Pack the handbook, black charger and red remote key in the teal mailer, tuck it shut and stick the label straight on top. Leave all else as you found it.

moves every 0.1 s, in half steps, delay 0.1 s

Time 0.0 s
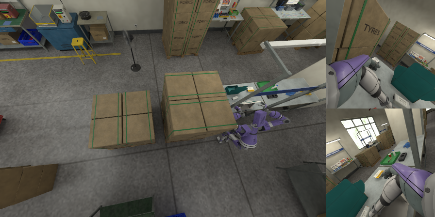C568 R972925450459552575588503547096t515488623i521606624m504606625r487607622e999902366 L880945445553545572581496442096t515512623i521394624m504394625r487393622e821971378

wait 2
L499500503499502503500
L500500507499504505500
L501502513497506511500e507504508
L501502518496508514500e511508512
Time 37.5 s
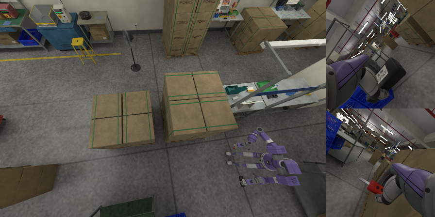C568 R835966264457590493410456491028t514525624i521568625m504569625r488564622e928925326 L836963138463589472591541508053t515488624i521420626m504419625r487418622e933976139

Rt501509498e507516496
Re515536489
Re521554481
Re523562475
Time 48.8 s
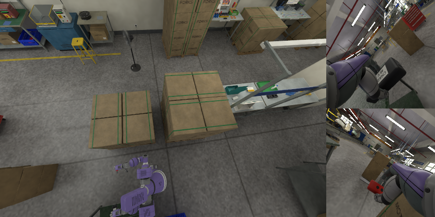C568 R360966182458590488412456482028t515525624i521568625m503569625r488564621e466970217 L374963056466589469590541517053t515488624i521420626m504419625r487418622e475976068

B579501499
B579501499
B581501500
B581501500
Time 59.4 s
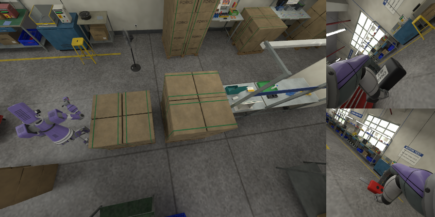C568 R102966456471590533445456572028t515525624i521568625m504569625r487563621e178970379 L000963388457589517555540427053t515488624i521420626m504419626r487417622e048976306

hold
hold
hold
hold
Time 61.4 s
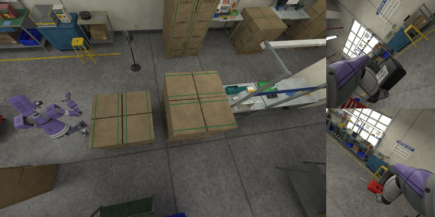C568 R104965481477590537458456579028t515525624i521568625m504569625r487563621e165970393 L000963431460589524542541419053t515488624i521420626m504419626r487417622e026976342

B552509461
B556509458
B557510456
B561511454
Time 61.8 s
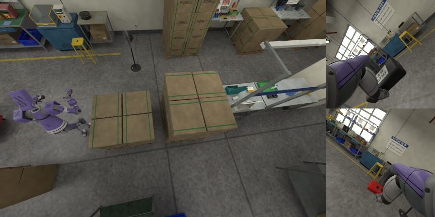C568 R107966497481590539467456584028t515525624i521568625m504569625r487563621e159970403 L000963461463589528533541415053t515488624i521420626m504419625r487418622e014976368

Lt501471494 B563511452
B566511450
B568511448
B569512448
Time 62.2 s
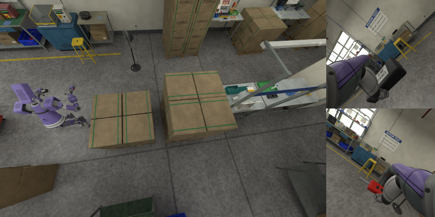C568 R113965516487590542479456587028t515525624i521568625m504569625r487563621e152970416 L000963496467589533521541411053t515488624i521420626m504419625r487418622e004976401

B571512447
B573512445
B574512444
B576512442
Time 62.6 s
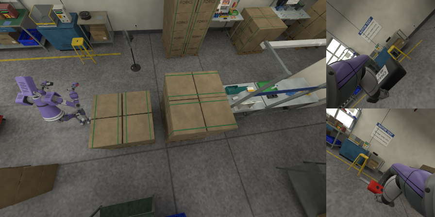C568 R122966534492590543490456589028t515525624i521568625m504569625r487563621e146970431 L000963531472589537509541409053t515488624i521420626m504419625r487418622e000976439

B578512441
B577512441
B578512441
B580513439
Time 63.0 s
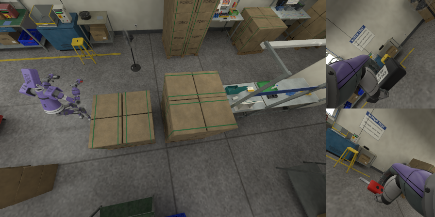C568 R138966556500590544507456590028t515525624i521568625m504569625r487563621e143970449 L013963577479589541492540409053t515488624i521420626m504419625r487418622e000976481

B580513440
B581513439
B581513439
B579513440
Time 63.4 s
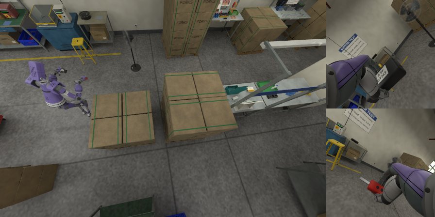C568 R156965574508590543523456587028t515525624i521568625m504569625r487563621e143970467 L037963616487589544477541412053t515488624i521420626m504419625r487418622e006976524

B580513439
B580512439
B580512440
B579513440
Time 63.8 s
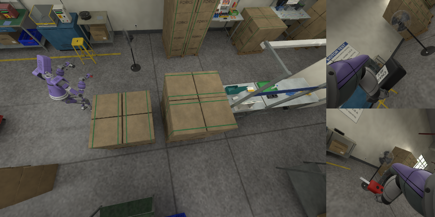C568 R175966586514590541535456583028t515525624i521568625m504569625r487563621e146970486 L063963646493589546464541416053t515488624i521420626m504419625r487418622e020976565

B578513441
B576512443
B576512443
B573512444
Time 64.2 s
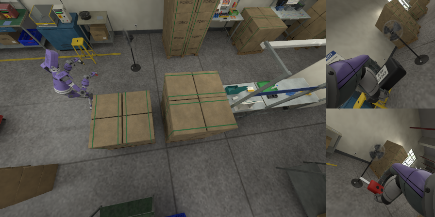C568 R200965599522590538550456574028t515525624i521568625m504569625r487563621e152970503 L102963678502589546448541425053t515488624i521420626m504419625r487418622e041976602

B570512447
B570512447
B567511450
B566511450
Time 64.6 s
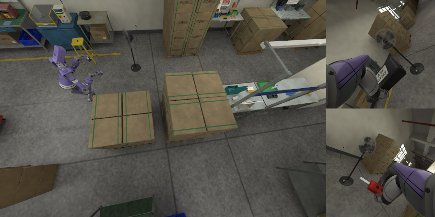C568 R220966604527590535560456567028t515525624i521568625m504569625r487563621e160970517 L134963696508589546439541432053t515488624i521420626m504419625r487418622e066976633

B563511452
B560510454
B557510457
B555510458
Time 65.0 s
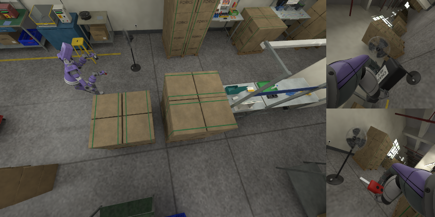C568 R243966607532590530570456557028t515525624i521568625m504569625r487563621e169970529 L172963712515589544429540443053t515488624i521420626m504419625r487418622e092976657

B552509460
B550509462
B546509465
B543508467
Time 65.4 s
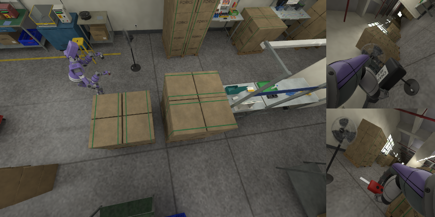C568 R260966607535590526576456548028t515525624i521568625m504569625r487563621e177970538 L202963719520589542422540451053t515488624i521420626m504419625r487418622e116976673

B540507469
B537507472
B534507475
B531506477
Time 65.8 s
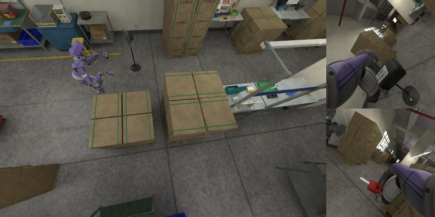C568 R273966605537590523580456541028t515525624i521568625m504569625r487563621e185970544 L225963722524589540418540459053t515488624i521420626m504419625r487418622e135976684

B526505480
B522504483
B519504486
Rt499509498r501500500 B516503488
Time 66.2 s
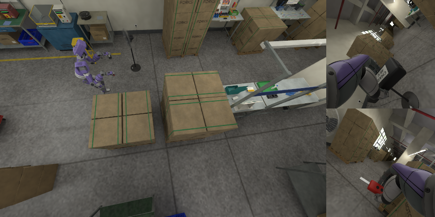C568 R281966604538590521582456537028t515525624i521568625m504569625r487563621e190970548 L240963723526589538416540463053t515488624i521420626m504419625r487418622e149976691

B512503491
B508502494
hold
hold
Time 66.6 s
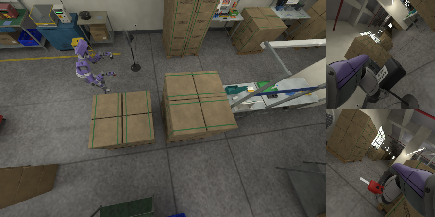C568 R286966603539590520583456534028t514525624i521568625m504569625r488564622e192970550 L248963723527589537415540466053t515488624i521420626m504419625r487418622e155976694

hold
B501500500
B504500499
B508500499
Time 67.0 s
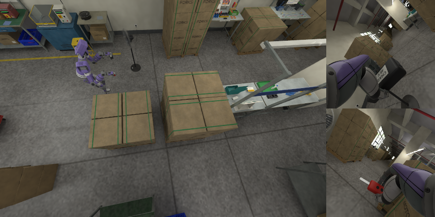C568 R286966603539590519583456534028t514525624i521568625m504569625r488564622e193970550 L248963723527589537415541466053t515488624i521420626m504419625r487418622e155976694

B511500499
B515499500
B519499499
B523499499
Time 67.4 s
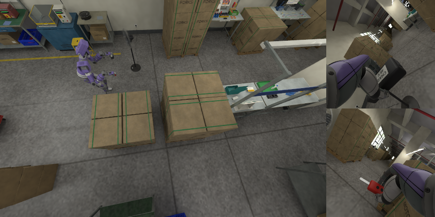C568 R289966603539590519583456534028t514525624i521568625m504569625r488564622e196970551 L252963724528589537415541466053t515488624i521420626m504419625r487418622e159976695

B525499499
Rt501509498 B529498499
B533498498
B536498498
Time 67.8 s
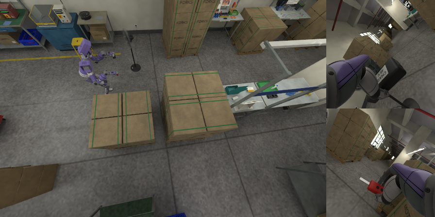C568 R298966606539590519583456534028t514525624i521568625m504569625r488564622e206970554 L261963726528589537415541466053t515488624i521420626m504419625r487418622e170976698

B539498498
B542498498
B545498498
B549498498
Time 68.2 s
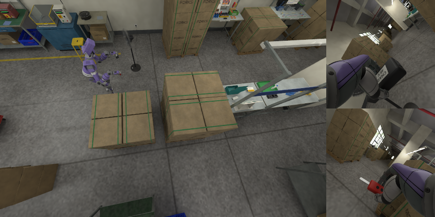C568 R315966609539590519584456533028t515525624i521568625m504569625r488564622e221970558 L278963730528589537415541467053t515488624i521420626m504419625r487418622e185976702

B552498498
B554497497
B557497497
B559497497
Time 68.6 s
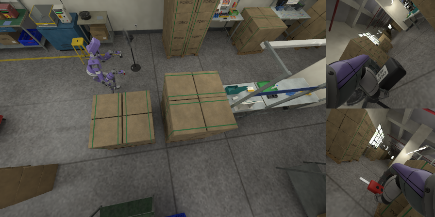C568 R335966614540590519584456533028t515525624i521568625m504569625r488564622e241970563 L299963735528589537415541467053t515488624i521420626m504419625r487418622e206976708

B563497497
B565497497
B567497497
B568497497
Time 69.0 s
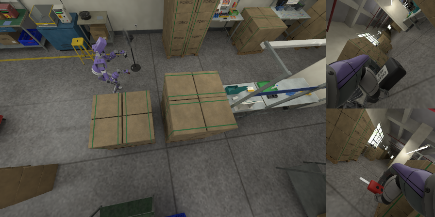C568 R359966619540590518584456532028t515525624i521568625m504569625r488564622e265970569 L325963741528589537414541468053t515488624i521420626m504419625r487418622e231976714

B571496497
B573496497
B575496496
B576496496
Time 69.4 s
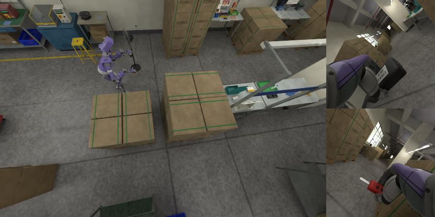C568 R387965625540590518584456531028t515525624i521568625m504569625r488564622e292970576 L353963747529589536414541469053t515488624i521420626m504419625r487418622e260976721

B578496496
B579496496
B579496496
B580496496
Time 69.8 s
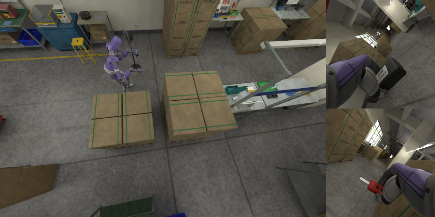C568 R418966631540590518585456530028t515525624i521568625m504569625r488564622e322970583 L386963753529589536414541470053t515488624i521420626m504419625r487418622e291976728

B579496497
B581496496
B581496496
B582496496
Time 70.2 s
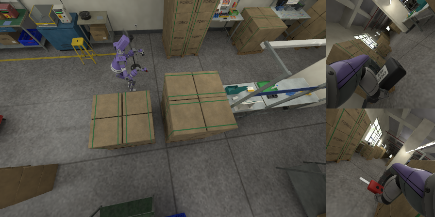C568 R449966637540590517585456529028t515525624i521568625m504569625r488564622e353970590 L418963760529589536413541471053t515488624i521420626m504419625r487418622e324976736

B581496497
B581496496
B579496496
B580496496
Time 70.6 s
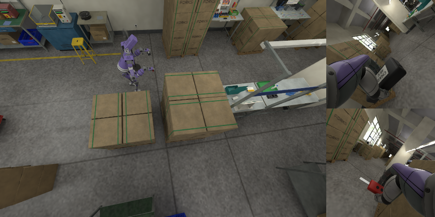C568 R482966643540590517585456528028t515525624i521568625m504569625r488564622e385970597 L452963766530589535413540472053t515488624i521420626m504419625r487418622e357976743

B580496496
B578496496
B578496496
B577496497
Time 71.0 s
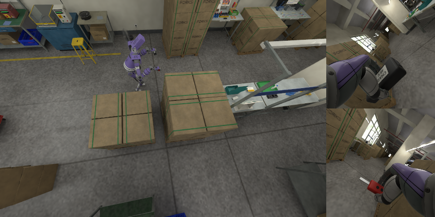C568 R513966648541590516586456527028t515525624i521568625m504569625r488564622e416970603 L485963771530589535413541473053t515488624i521420626m504419625r487418622e390976749

B573496497
Rt502509498 B573496497
B571497496
B571497496
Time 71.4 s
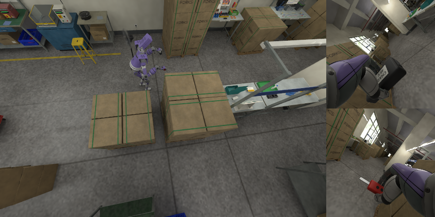C568 R543966653541590516586456527028t515525624i521568625m504569625r488564622e445970608 L516963776530589535412540473053t515488624i521420626m504419625r487418622e421976755

B569497497
B565497497
B562497497
B561497497
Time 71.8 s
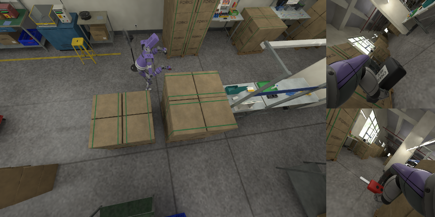C568 R568966657541590515586457526028t516526624i521569625m504569625r488564621e472970613 L542964780531589534412540474053t515488624i521420626m504419625r487418622e449976760

B558497497
B555497497
B553497498
Rt499509498r499500500 B549497498
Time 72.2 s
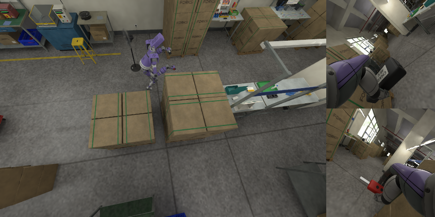C568 R591966660541590515586456525028t516526624i521569625m504569625r488564621e495970617 L567963783531589534412540475053t515488624i521420626m504419625r487418622e474976764

B547498498
B544498498
B540498498
B537498498
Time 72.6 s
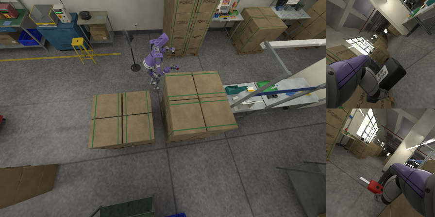C568 R613966662541590515587456524028t515526624i521568625m504569625r487564622e514970620 L589963786531589534412540476053t515488624i521420626m504419625r487418622e493976768

Lt500471494i501515499m500508499r501504500 B533498498
B530499499
B527499499
Rt500510498i500495499m500496499 B522499499
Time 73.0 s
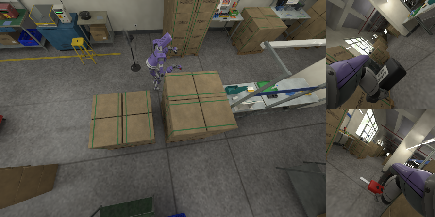C568 R627966664541590515587456524028t515526624i521568625m504569625r487564622e528970622 L603963788532589534412541476053t515488624i522420626m504419625r488417622e508976770

Rr501499500 Lt500472494i499514498 B519499499
Lt500474495i499513498r500504500 B515499499
Lt500475495m500507499 B512499499
Lt500474495 B508500500
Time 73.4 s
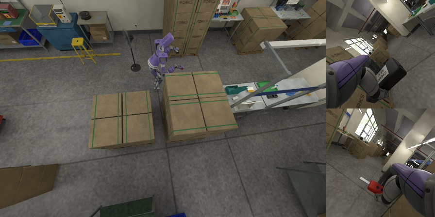C568 R634966665541590515587456524028t515526624i521568625m504569625r487564622e535970624 L611963789532589534412541476053t515488624i522420626m504419626r488417622e516976771

B505500500
Rt500509498i500496499 Lt501472495m500508499
B504500499
B510501499
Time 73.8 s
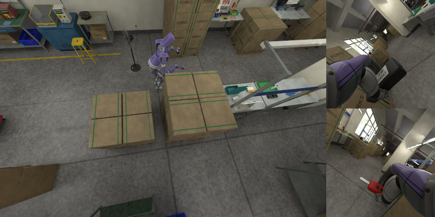C568 R637966665541590515587456524028t515526624i521568625m504569625r488564622e538970624 L614963789532589534412541476054t515488624i522420626m504419626r488417622e518976771

B517502498
B522503498
B527503497
B532503497
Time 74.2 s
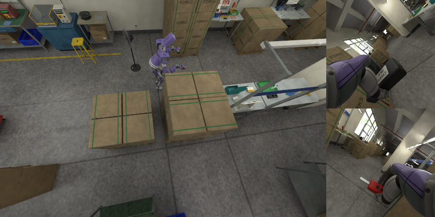C568 R642966666541590514587456523028t515526624i521569625m504569625r488564622e543970626 L620963791532589534412541477053t515488624i522420626m504419626r488417622e524976773

B537504496
B542505496
B546505495
B551505494
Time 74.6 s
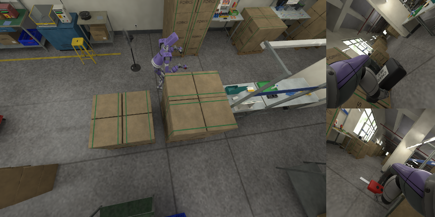C568 R656966669541590514587456522028t515526624i521569625m504569625r488564622e556970630 L635963794532589533411541478053t515488624i522420626m504419626r488417622e539976777

B555506494
B559506494
B564507494
B566507493
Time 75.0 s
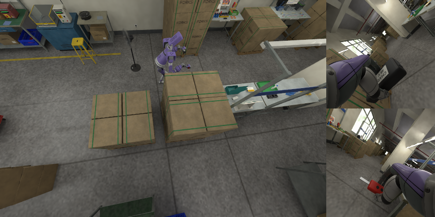C568 R673966673542590513587456521028t515526624i521569625m504569625r488564622e576970636 L654963798533589533411541479053t515488624i522420626m504419626r488417622e561976784

B569507492
B570507492
B572508492
B576508492
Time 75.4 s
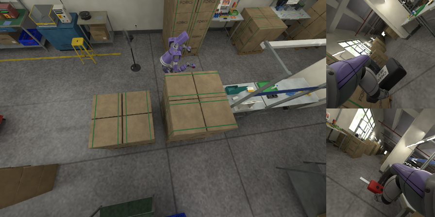C568 R703966679542590512588456519028t515526624i521569625m504569625r488564622e601970643 L686963804533589532411541481053t515488624i522420626m504419626r488417622e590976791

B577508492
B578508492
B578508492
Lt502472494 B579508492
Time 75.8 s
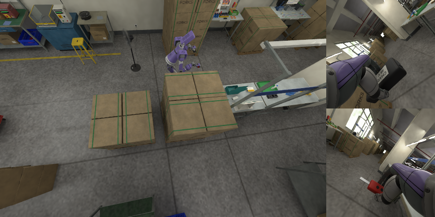C568 R732966684542590511588456517028t515526624i521569625m504569625r488564622e630970650 L719963809534589531410540483053t515488624i522420626m504419626r488417622e622976798

B578508492
B578508492
Lt502470493i499515497m500508498 B578508491
Lm500509498 B576508492
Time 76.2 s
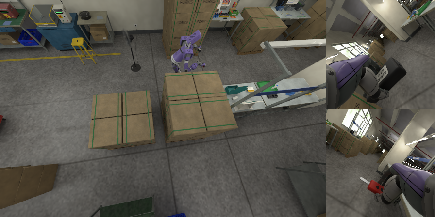C568 R762966688542590510589456515028t515526624i521569625m504569625r488564622e660970657 L752963814535589530410541485053t516488624i522420626m504419626r488418622e655976805

B575508492
Lt500470493i500516498r500504499 B574508492
B569507492
B566507493
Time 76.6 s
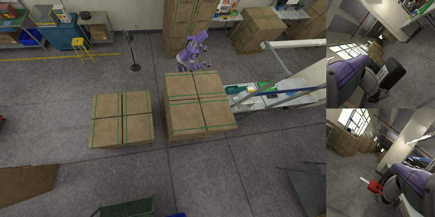C568 R792966691543590509589456513028t515526624i521569625m504569625r488564622e689970663 L785963817536589530409541487053t516488624i521420626m504419626r488418622e687976811

B563507494
Lt500471494i499515498m500508498 B560507494
B557506494
B553505494
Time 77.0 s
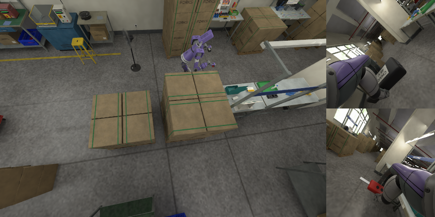C568 R814966694543590509589456511028t515526624i521569625m504569625r488564622e713970667 L809963820536589529409541489053t516488624i521420626m504419626r488418621e715976816

Lt499472494i500514498 B549505495
B544505495
B540505496
B535504496
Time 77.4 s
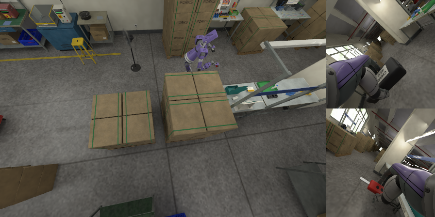C568 R835966695543590508589456510028t515526624i521569625m504569625r488564622e732970670 L831963821536589529409540490053t516488624i521420626m504419625r488418621e736976819

B529503497
B524502497
B519502498
B513502499
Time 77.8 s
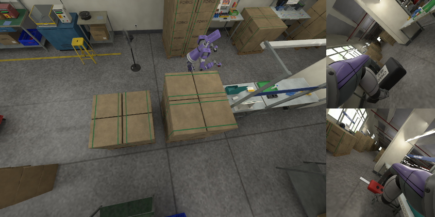C568 R849966696543590508590456509028t515526624i521569625m504569625r488564622e744970672 L847963822537589528409540491053t516488624i521420626m504419625r488418621e749976820

B508501499
hold
hold
hold
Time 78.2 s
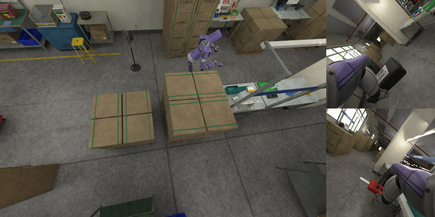C568 R852966696543590507590456509028t515526624i521569625m504569625r488564622e747970672 L851963823537589528409541492053t516488624i521420626m504419625r488418621e753976821

hold
Lt498472494m501508499
hold
hold
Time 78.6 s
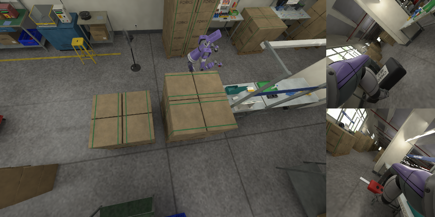C568 R852966696543590507590456509028t515526624i521569625m504569625r488564622e747970672 L850963822537589528409541492053t515488624i521420626m504419625r488418621e753976821

hold
B502501498
B506503493
B512505486
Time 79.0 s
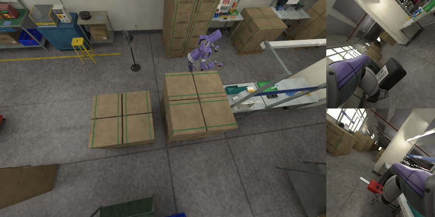C568 R852966696543590507590456509028t515526624i521569625m504569625r488564622e747970673 L851963822537589528409541492053t514488624i521420626m504419625r488417621e753976821

B519507479
B525509472
Lt501472494r500504500 B530511467
B535513461
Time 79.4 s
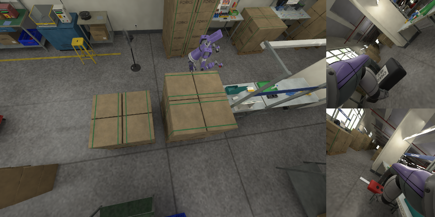C568 R855966692544590505590456504028t515526624i521569625m504569625r488564622e750970674 L861963818539589526409541497053t514488624i521420626m504419625r488417621e764976822

B541514455
B546516449
B550517444
B554518440
